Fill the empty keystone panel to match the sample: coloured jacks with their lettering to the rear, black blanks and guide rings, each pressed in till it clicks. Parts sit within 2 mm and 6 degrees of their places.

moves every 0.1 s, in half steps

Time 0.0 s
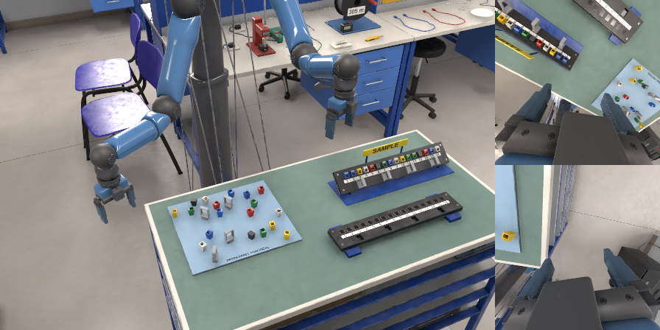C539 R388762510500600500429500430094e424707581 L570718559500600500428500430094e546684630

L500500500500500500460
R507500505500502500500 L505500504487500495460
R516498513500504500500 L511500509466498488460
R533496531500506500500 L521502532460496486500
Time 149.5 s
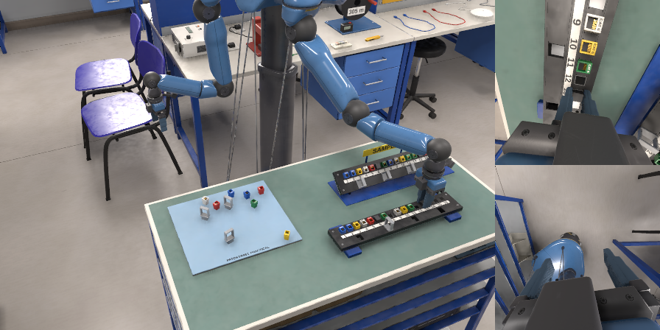C539 R389794688500600500448500585094e465754705 L646780534501600499462501593020e591722592

L500502498
hold
L498502498500500500500
hold
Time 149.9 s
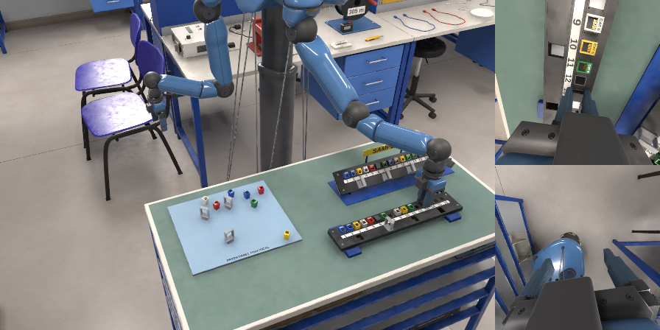C539 R389794688500600500448500585094e465754705 L646780534501600499462501593020e591723593

hold
L498498498
L498494498
hold
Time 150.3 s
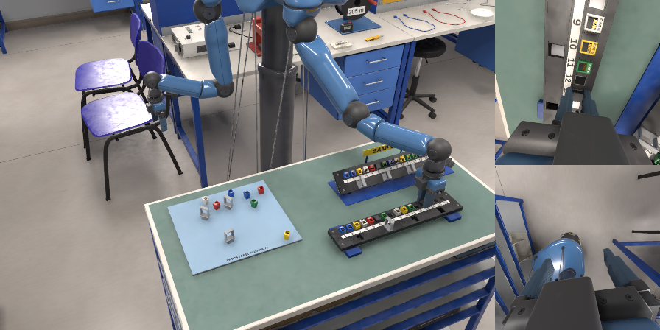C539 R389793687500600500448500585094e465754705 L646780534500600500462501593020e591724593

hold
hold
L498494498500500500512
hold
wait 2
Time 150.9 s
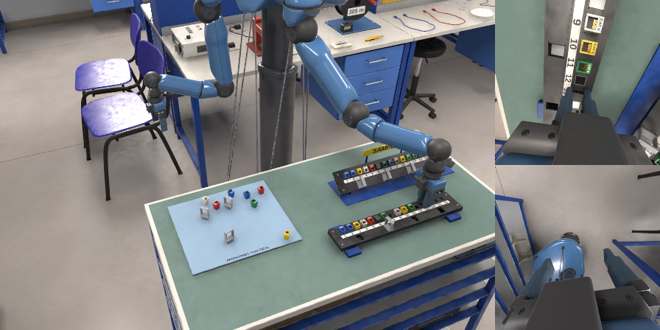C539 R389793688500600500448500585094e465754705 L646780534500600499462501593024e591724593

hold
hold
L500492502
L500478502502500502500
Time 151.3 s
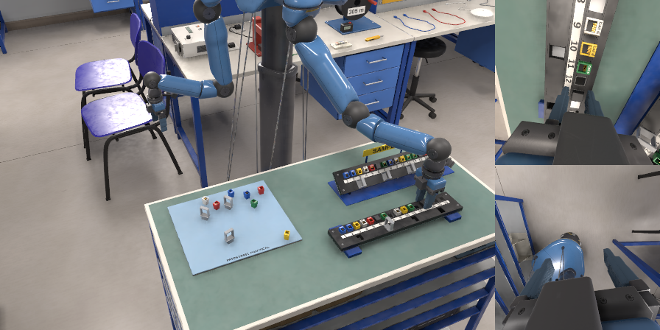C539 R389794688500600500448500585094e465754705 L645778534500600500462501593032e591723593

L494470499502498502500
L480474497502492500500
L455482492500484500500
L425488487498476500500
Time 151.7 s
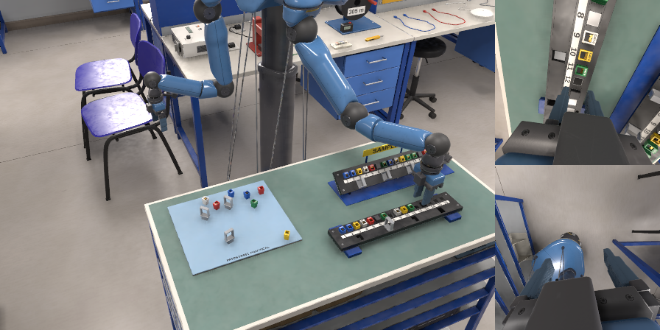C539 R389793688500600500448500585094e465754705 L641773533500600500457500590032e588725592

L401492485496468497500
L383496484494462497500
L375500484492458499500
L370502488490458498500
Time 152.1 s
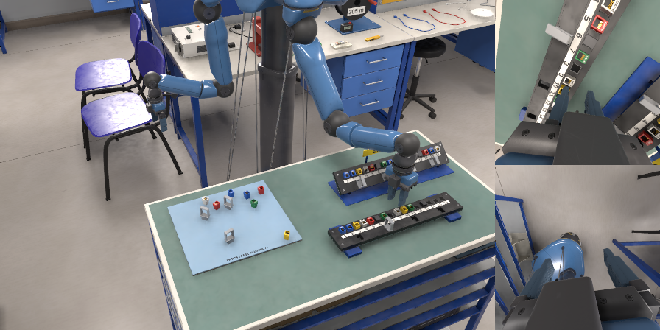C539 R389794687500600500448500585094e465754705 L620772530502600497437504578032e574736597

L370502491490458500500
L371504494489458502500
L371504494489458504500
L369502495490458508500
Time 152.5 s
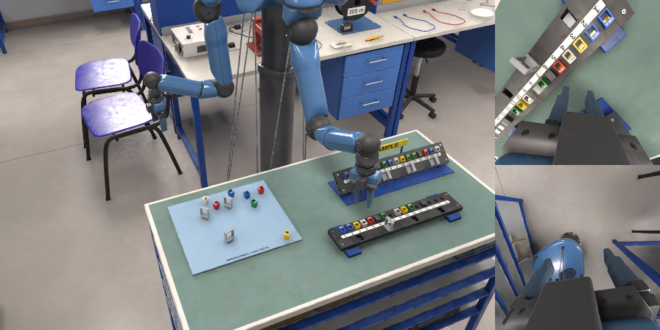C539 R389794688500600500448500585094e465754705 L588772528505599489414510550032e559745604

L368502499492458511500
L368502501494458511500
L367500503494460511500
L369498506496460511500
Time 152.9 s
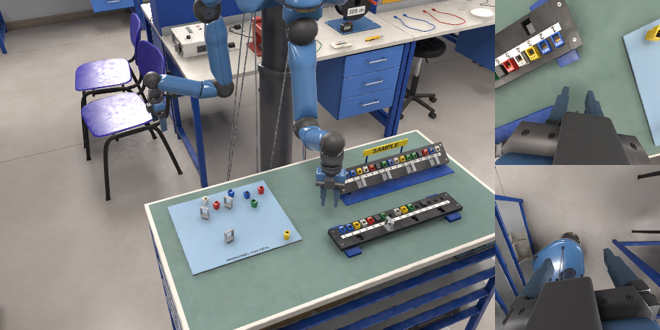C539 R389794688500600500448500585094e465754705 L559773529502599484402505520032e548748610

L369496508498458514500
L369494508498458514500
L368496510500458514500
L366494511502460514500
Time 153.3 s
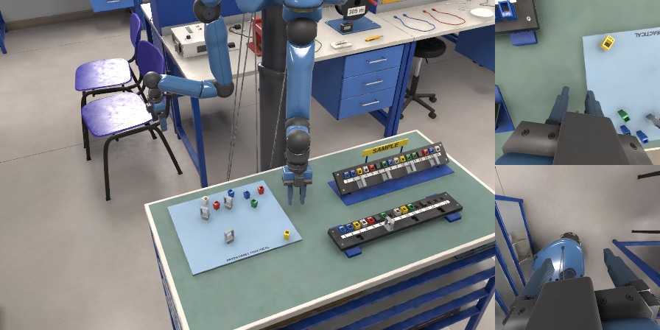C539 R389794688500600500448500585094e465754705 L534772530499598483400498492032e540749612

L368492511502460514500
L368492513502458514500
L368492513504458515500
L367492515506460513500
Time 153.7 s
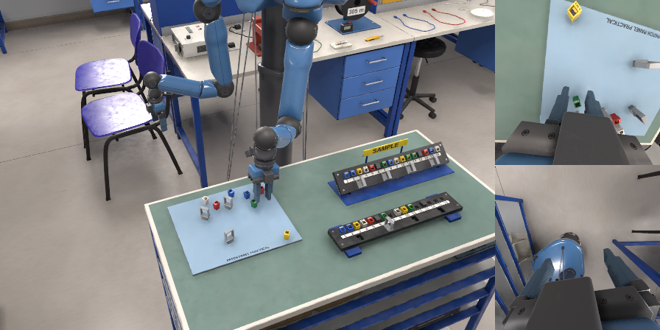C539 R389794688500600500448500585094e465754705 L502770534494598483410487458032e531748610

L369492518508460512500
L369494518508458510500
L379498517509462508500
L402502515509468506500
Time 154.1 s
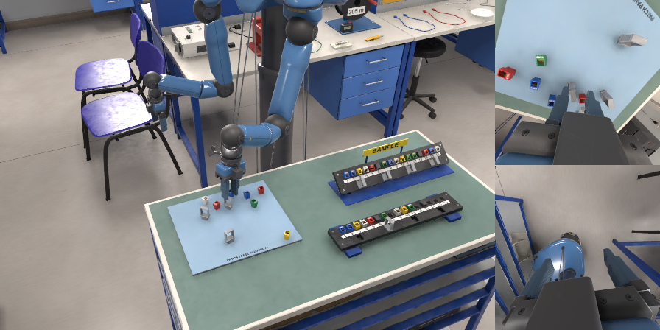C539 R389794688500600500448500585094e465754705 L474769538492599487428486432032e519743606

L431506510510478502500
L456510507509486497500
L479518506511492494500
L495528505514498490500
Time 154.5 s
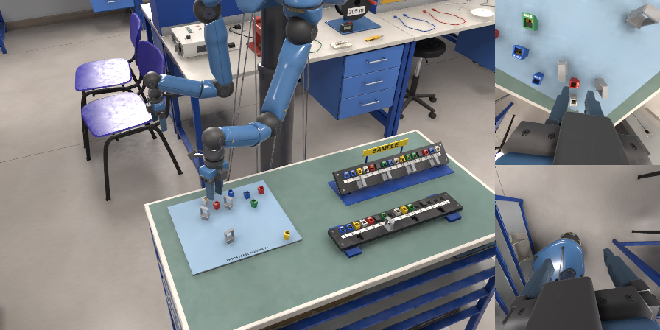C539 R389794688500600500448500585094e465754705 L464771540495600493437491423032e513739603

L501524504512500492500
L500510502
L500502500
L500498500500500500500
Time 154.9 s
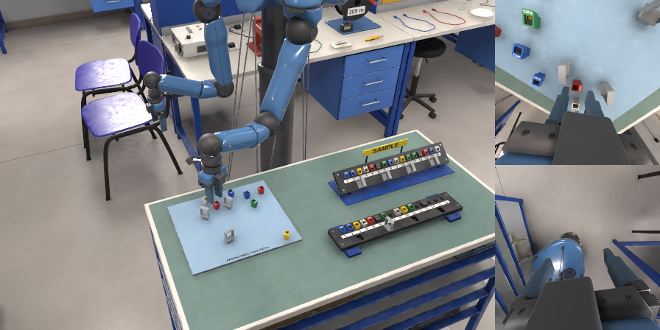C539 R389794687500600500448500585094e465754705 L464775540500600499437499422032e511738601

hold
L502508500
L502522500502502500500
L502530500
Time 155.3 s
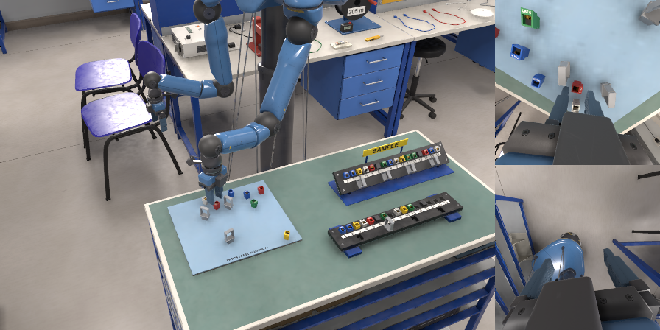C539 R389794688500600500448500585094e465754705 L464777540500600500437500423032e512738602

L502528502
L502522502
L502514500
L500506500500500500468
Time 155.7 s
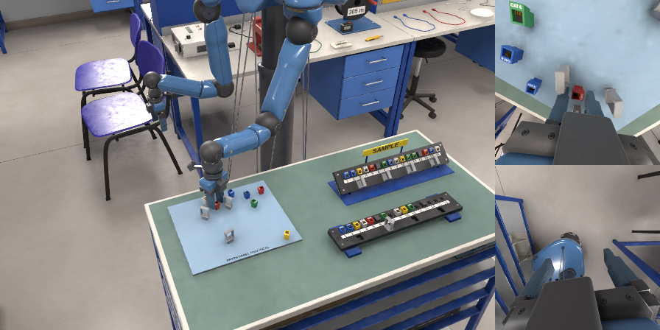C539 R389794688500600500448500585094e465754705 L464782541500600500436500423032e512739602

hold
hold
hold
hold
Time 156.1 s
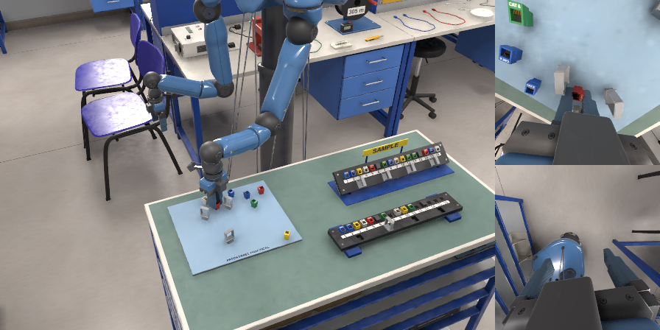C539 R389794688500600500448500585094e465754705 L464783541500600500436500423020e512739602

hold
L500498500
L500496500
L500484498498500502500
L498468498493500505500
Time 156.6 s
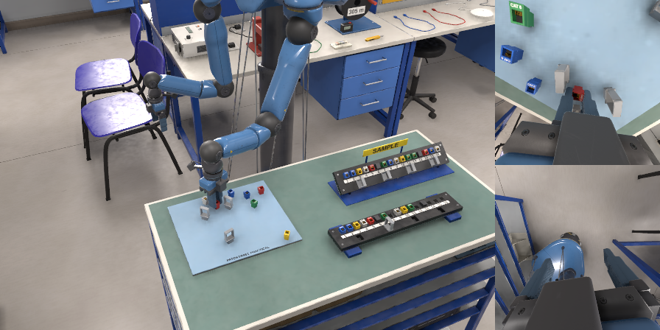C539 R389794688500600500448500585094e465754705 L464782541500600500436500423020e512739602

L498454498491500507500
L498448500491500507500
L505450495491502505500
L517460487493506503500
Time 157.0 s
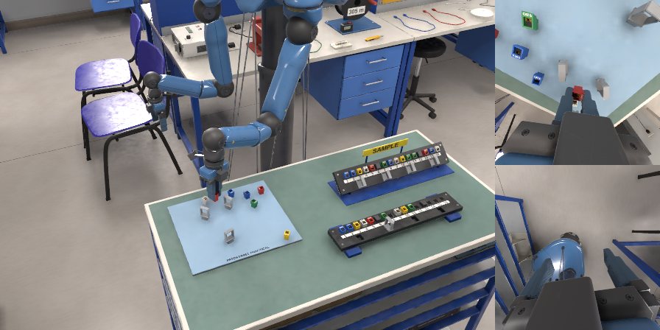C539 R389794688500600500448500585094e465754705 L464770540495600492436491424020e513740603

L537472472496514501500
L562484456496522499500
L585492446495528495500
L604498441495534493500
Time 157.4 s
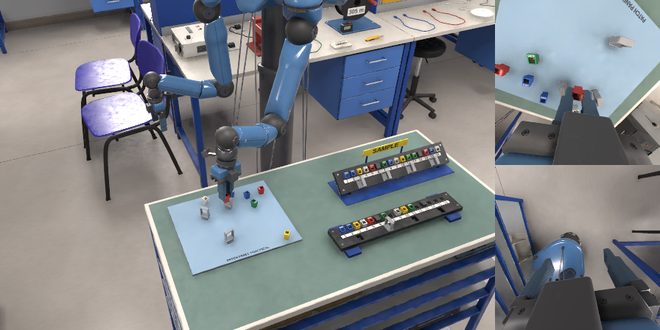C539 R389794688500600500448500585094e465754705 L477766531494599490425489435020e518740600

L616504443495538493500
L621508448497538491500
L623508457497538491500
L624510463499540492500
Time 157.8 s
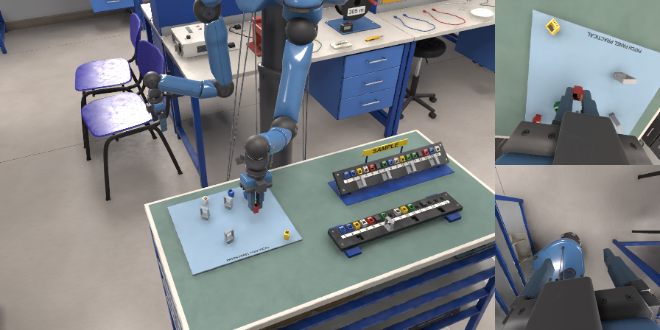C539 R389794688500600500448500585094e465754705 L503768519496599489409492459020e528740596

L627510471500540490500
L628510478500538490500
L629510484501538492500
L630508490503538492500
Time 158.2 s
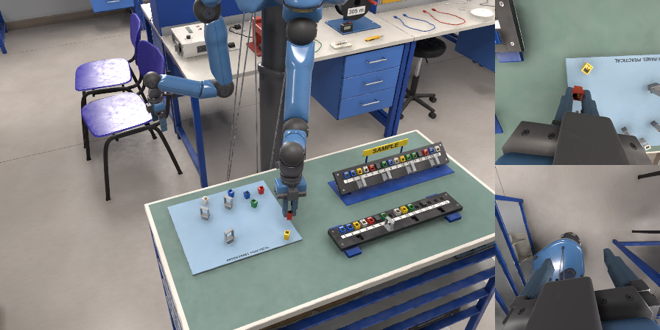C539 R389794688500600500448500585094e465754705 L531770514499600490401497488020e539740594

L631504494503540492500
L630502500503540492500
L629502506503538494500
L630500511505538495500
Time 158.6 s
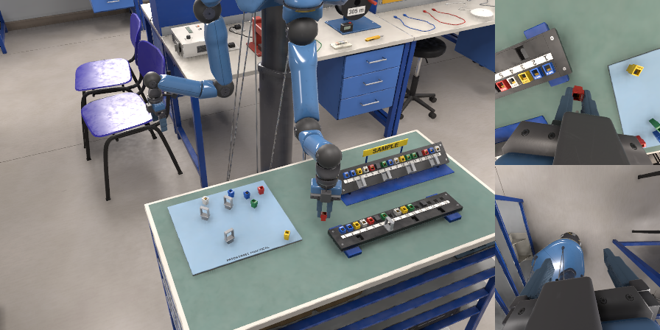C539 R389794687500600500448500585094e465754705 L556771514500600493401501514020e550739593

L630498512505540495500
L629496516505540497500
L628496522505540497500
L627496526505540497500
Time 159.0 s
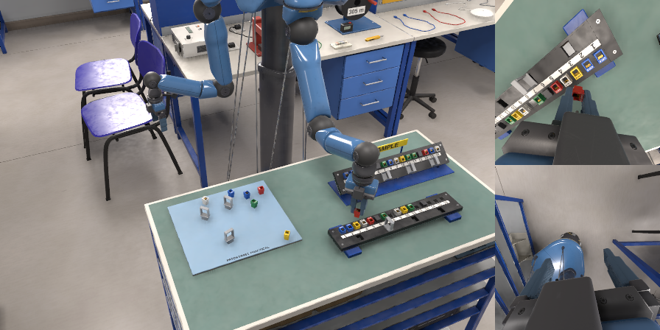C539 R389794687500600500448500585094e465754705 L588771518501600497411502546020e562736591

L625496530504538499500
L625494530502538500500
L624496534502540500500
L624496536502540498500
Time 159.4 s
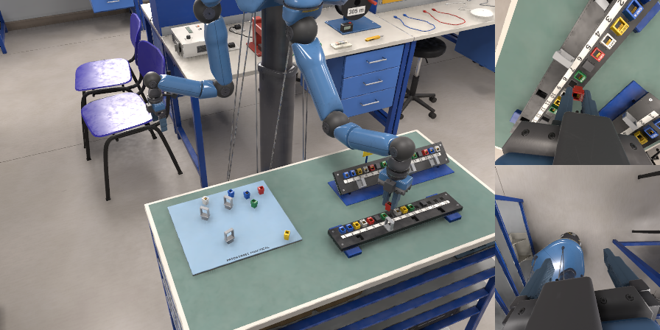C539 R389794688500600500448500585094e465754705 L616770525500600499429500570020e575732591

L625496538502538498500
L623496540500538498500
L611498540500536500500
L590500532500530500500
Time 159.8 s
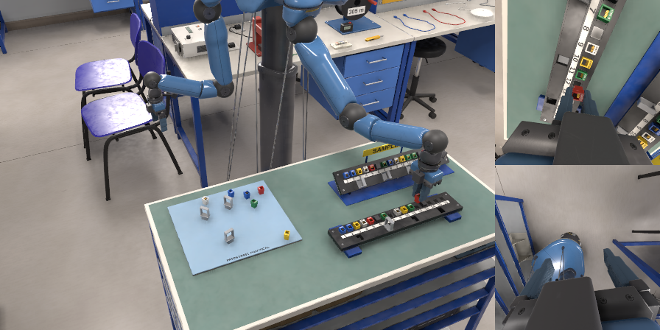C539 R389794688500600500448500585094e465754705 L642770533499600500451499587020e590724592

L565504524498522498500
L540508515498514498500
L521514508500508498500
L508518501
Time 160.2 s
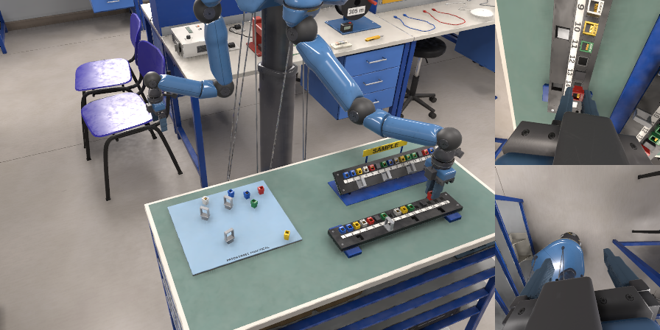C539 R389794688500600500448500585094e465754705 L652771537500600500462500592020e595719593

L500516500
hold
hold
hold
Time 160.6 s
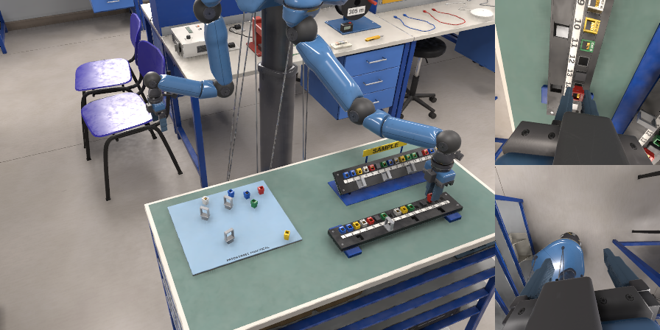C539 R389794688500600500448500585094e465754705 L653774537500600500463500593020e595720593

L500502500
L500506500
L500510500
L500512500
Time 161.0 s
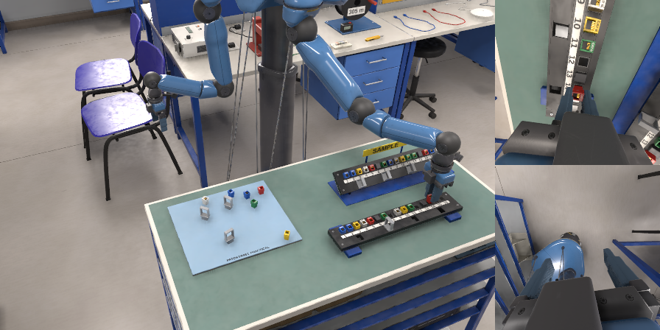C539 R389794688500600500448500585094e465754705 L652775537500600500462500593020e595720593

L500512500
L500510500
L500510500
L500512500
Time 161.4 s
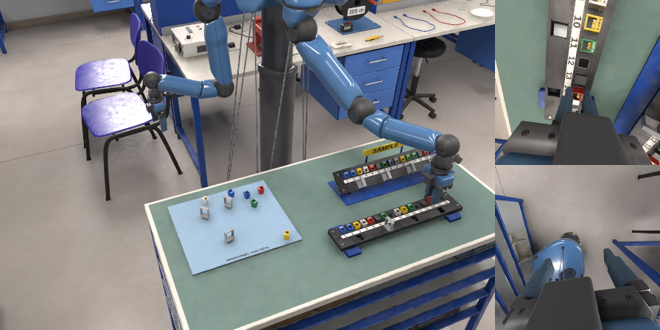C539 R389794688500600500448500585094e465754705 L653778537500600500462500593020e595720593

L500510500
L500510500
L500510500
L500514500
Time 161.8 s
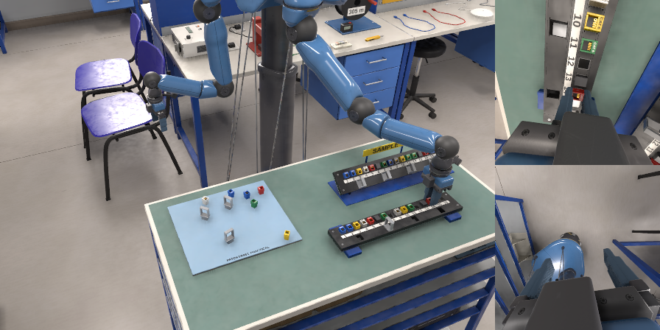C539 R389794688500600500448500585094e465754705 L653779537500600500462500593020e595720593

L500518500
L500522500
L500528500
L500532500
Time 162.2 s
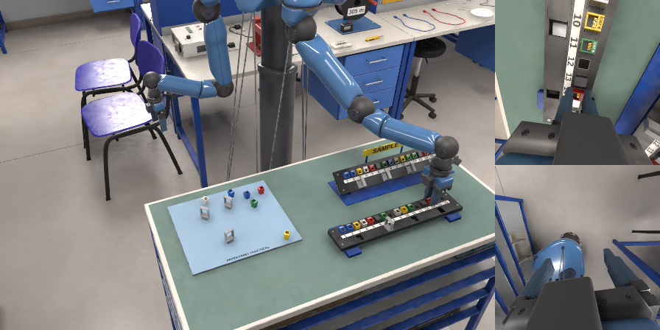C539 R389794688500600500448500585094e465754705 L653779537501600499462501593020e595719593

L502504498
hold
hold
hold
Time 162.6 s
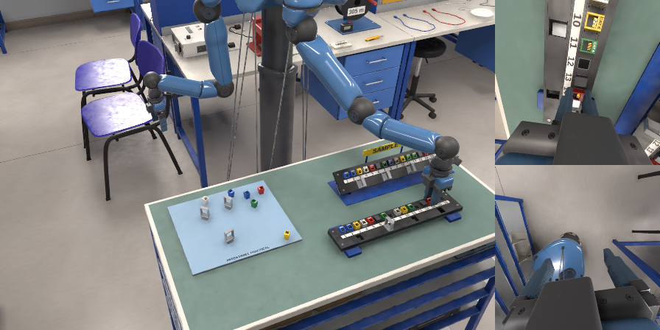C539 R389794688500600500448500585094e465754705 L653779537500600500463500593020e595720593

hold
hold
L500500498
L500496498
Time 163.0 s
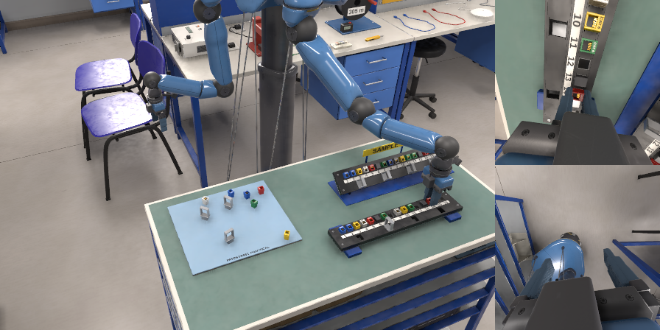C539 R389794688500600500448500585094e465754705 L653779537500600500463500593020e595720593

L500494498
hold
hold
L500498500
hold
hold
hold
L500500500
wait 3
L500500500500500500512
hold
hold
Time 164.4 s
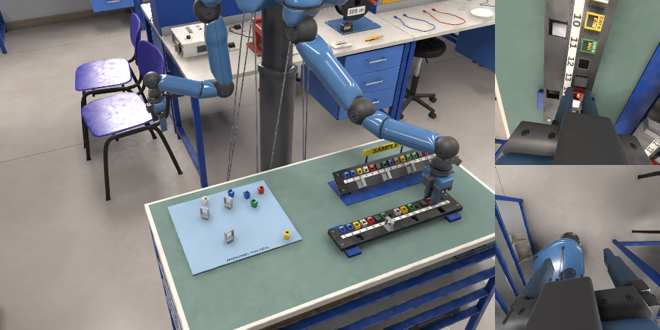C539 R389794688500600500448500585094e465754705 L653779537500600500463500593020e595720593

hold
hold
hold
L500494500
